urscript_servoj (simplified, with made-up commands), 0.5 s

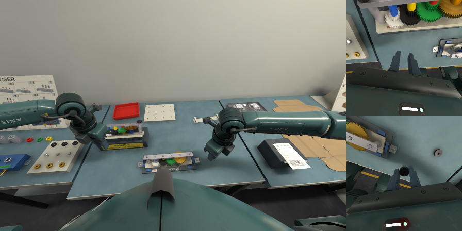R joints 77 55 -95 130 -106 83 -140, 326 -187 90, 0 0 -100, 59 -81 0, 25. L joints 99 63 -112 119 -93 76 -142, 386 267 122, 0 0 -100, -30 -95 0, 21. Torso joints 431. Base. Camera 111 -6 542, 71 -5 -70, -7 -100 0
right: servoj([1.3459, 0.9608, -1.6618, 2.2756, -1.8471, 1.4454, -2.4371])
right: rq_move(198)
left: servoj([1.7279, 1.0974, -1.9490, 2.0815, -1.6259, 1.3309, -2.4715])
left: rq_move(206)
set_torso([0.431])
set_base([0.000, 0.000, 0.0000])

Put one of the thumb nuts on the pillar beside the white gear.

right: servoj([1.4268, 0.5398, -1.6150, 2.1261, -1.7345, 1.5308, -2.4302])
right: rq_move(255)
left: servoj([1.7271, 1.0976, -1.9493, 2.0814, -1.6265, 1.3296, -2.4717])
set_base([0.000, 0.000, 0.0003])
